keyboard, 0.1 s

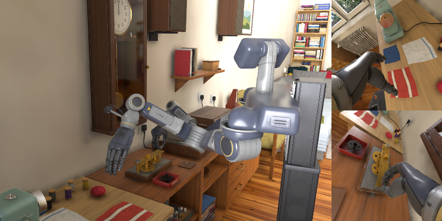R -21 598 1596, 0 100 0, -73 0 -69, 19, tips 15 29 124, 24 63 125, 7 64 125, -10 43 56, -22 42 51. L -179 461 1047, -7 99 14, 32 -11 94, 96, tips 15 12 123, 21 -106 124, 4 -106 125, -13 -107 122, -28 -104 102. Base. Camera 709, 0 24 97, 100 -2 0

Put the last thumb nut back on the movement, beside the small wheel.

R> w1 x15
